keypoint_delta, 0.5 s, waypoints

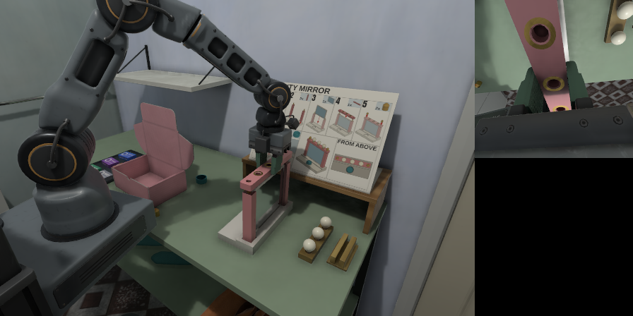R 79 323 639, 0 100 0, 82 0 -57, 32. Base. Camera 523, -1 42 91, 100 1 0

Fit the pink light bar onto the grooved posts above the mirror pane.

R500512500526501482474501518 B500500500
